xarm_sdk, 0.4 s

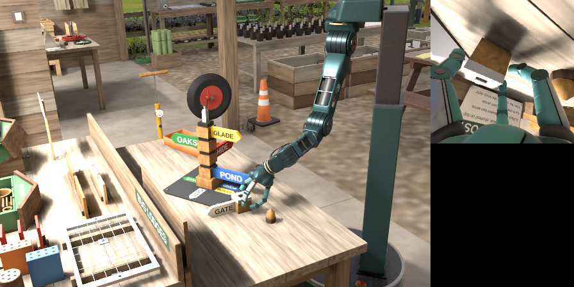R 352 458 40, 40 40 -82, -71 71 0, 66, tips 0 -80 153, 19 11 153, -19 11 153. Base. Camera -89 1878 892, 34 -86 -38, -94 -35 -5
arm.set_servo_cartesian([352.3, 457.7, 39.5, -179.9, 34.6, -135.1])
arm.set_gripper_position(378)
arm.move_thumb(0.0, -79.6, 152.5)
arm.move_index(18.8, 10.9, 152.6)
arm.move_middle(-19.2, 11.1, 152.8)
base.move(0.0, 0.0, 0.0)

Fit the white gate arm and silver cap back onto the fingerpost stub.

arm.set_servo_cartesian([360.0, 458.8, 26.8, -179.9, 34.7, -135.1])
arm.set_gripper_position(377)
arm.move_index(18.6, 10.6, 152.5)
arm.move_middle(-18.9, 10.8, 152.7)
base.move(0.1, 0.0, 0.0)
